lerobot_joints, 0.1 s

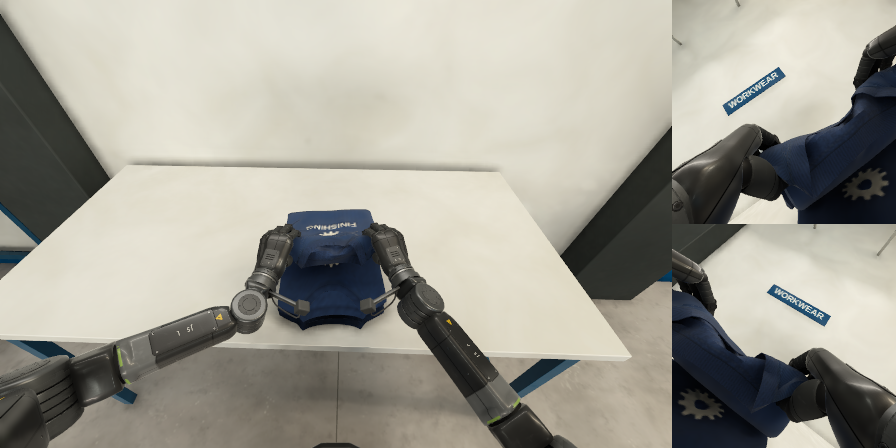R joints 13 18 -29 95 -42 -13 62, 569 -86 149, 77 25 -58, 55 18 81, 5, tips 17 43 122, 22 65 125, 4 62 125, -13 59 122, -28 59 109. L joints 37 38 -71 97 -56 -44 108, 563 106 150, 79 -19 -58, -56 13 -82, 7, tips 16 -41 122, 21 -63 125, 4 -63 124, -13 -60 122, -27 -61 109. Torso joints 380. Base. Head 0 43. Camera 75 0 678, 73 0 -69, 0 -100 0
{"right_j1.pos": 13.1, "right_j2.pos": 17.6, "right_j3.pos": -29.5, "right_j4.pos": 94.7, "right_j5.pos": -41.6, "right_j6.pos": -13.0, "right_j7.pos": 62.5, "right_grip.pos": 5, "right_thumb_x.pos": 17.1, "right_thumb_y.pos": 43.5, "right_thumb_z.pos": 121.9, "right_index_x.pos": 21.7, "right_index_y.pos": 64.5, "right_index_z.pos": 125.5, "right_middle_x.pos": 4.0, "right_middle_y.pos": 62.1, "right_middle_z.pos": 125.4, "right_ring_x.pos": -12.5, "right_ring_y.pos": 58.6, "right_ring_z.pos": 121.9, "right_little_x.pos": -27.9, "right_little_y.pos": 59.0, "right_little_z.pos": 109.2, "left_j1.pos": 37.0, "left_j2.pos": 37.9, "left_j3.pos": -71.3, "left_j4.pos": 97.1, "left_j5.pos": -56.3, "left_j6.pos": -44.4, "left_j7.pos": 107.9, "left_grip.pos": 8, "left_thumb_x.pos": 16.1, "left_thumb_y.pos": -40.8, "left_thumb_z.pos": 122.1, "left_index_x.pos": 21.1, "left_index_y.pos": -63.2, "left_index_z.pos": 124.7, "left_middle_x.pos": 3.7, "left_middle_y.pos": -63.3, "left_middle_z.pos": 124.4, "left_ring_x.pos": -12.9, "left_ring_y.pos": -60.0, "left_ring_z.pos": 121.6, "left_little_x.pos": -27.1, "left_little_y.pos": -60.9, "left_little_z.pos": 109.1, "t1.pos": 380.5, "forward.pos": 0.0, "left.pos": 0.0, "turn_left.pos": 0.0, "pan.pos": -0.1, "tilt.pos": 43.1}

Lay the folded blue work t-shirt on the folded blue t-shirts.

{"right_j1.pos": 10.3, "right_j2.pos": 16.5, "right_j3.pos": -27.8, "right_j4.pos": 95.7, "right_j5.pos": -43.4, "right_j6.pos": -11.6, "right_j7.pos": 62.2, "right_grip.pos": 0, "right_thumb_x.pos": 18.7, "right_thumb_y.pos": 64.6, "right_thumb_z.pos": 111.8, "right_index_x.pos": 20.6, "right_index_y.pos": 47.6, "right_index_z.pos": 119.5, "right_middle_x.pos": 4.3, "right_middle_y.pos": 53.9, "right_middle_z.pos": 122.2, "right_ring_x.pos": -12.0, "right_ring_y.pos": 57.5, "right_ring_z.pos": 121.9, "right_little_x.pos": -27.8, "right_little_y.pos": 59.9, "right_little_z.pos": 109.3, "left_j1.pos": 35.2, "left_j2.pos": 38.3, "left_j3.pos": -71.4, "left_j4.pos": 98.0, "left_j5.pos": -58.3, "left_j6.pos": -45.4, "left_j7.pos": 108.7, "left_grip.pos": 0, "left_thumb_x.pos": 16.1, "left_thumb_y.pos": -46.5, "left_thumb_z.pos": 120.0, "left_index_x.pos": 20.6, "left_index_y.pos": -57.1, "left_index_z.pos": 123.1, "left_middle_x.pos": 3.8, "left_middle_y.pos": -61.7, "left_middle_z.pos": 123.8, "left_ring_x.pos": -12.8, "left_ring_y.pos": -59.5, "left_ring_z.pos": 121.3, "left_little_x.pos": -27.0, "left_little_y.pos": -60.8, "left_little_z.pos": 109.1, "t1.pos": 380.5, "forward.pos": 0.0, "left.pos": -0.1, "turn_left.pos": 0.0, "pan.pos": -0.1, "tilt.pos": 43.2}
